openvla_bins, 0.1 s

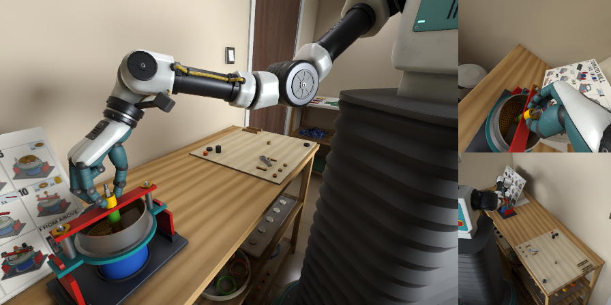R -225 80 405, 0 93 38, -62 30 -73, 14, tips 14 31 124, 24 60 126, 6 60 125, -10 43 56, -22 42 51. Base. Camera 425, 2 -91 -41

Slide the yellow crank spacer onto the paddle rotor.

128 128 128 128 128 128 50 128 126 128 127 130 128 128 130 128 128 128 128 128 128 128 128 128 128
